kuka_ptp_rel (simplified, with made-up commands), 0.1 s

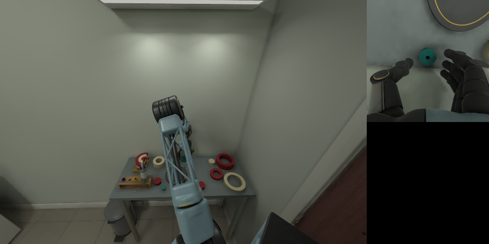R joints 23 45 -26 97 28 45 -112, 587 -460 925, 1 2 -100, 66 75 2, 72, tips 0 -49 176, 30 47 178, 0 47 178, -30 47 178. Torso joints 543. Camera 4 139 1722, 62 -62 -48, -71 -71 0

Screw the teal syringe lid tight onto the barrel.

PTP_REL {A1 0.14, A2 0.53, A3 0.30, A4 -0.12, A5 0.17, A6 -0.43, A7 -0.02}
GRIP(72.9)
